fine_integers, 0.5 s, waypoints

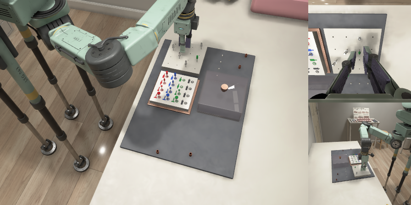R 605 206 840, 0 0 -100, -9 100 0, 18. Base. Camera 856 -524 1628, -27 48 -83, 92 40 -6
60522,20572,84022,-1480,31358,-30,1797,0,0,0

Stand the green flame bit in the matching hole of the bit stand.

60513,20567,84030,-1484,31358,-19,1,-57,-29,-1
